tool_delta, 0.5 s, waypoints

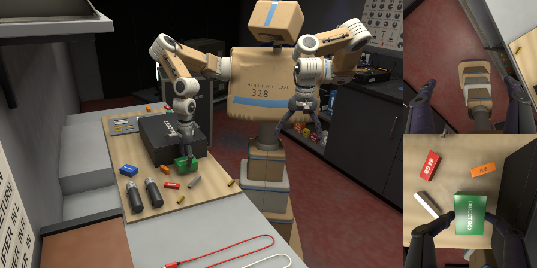R -67 619 1009, 0 100 0, -38 0 93, 52, tips 0 -35 146, 0 34 146. L 340 457 913, 0 100 0, -99 0 14, 126, tips 0 75 146, 0 -74 147. Base. Camera 686, 0 45 90, 100 1 0

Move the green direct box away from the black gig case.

R500499513500500501485t500507499i500489498 L500500500 B500500500
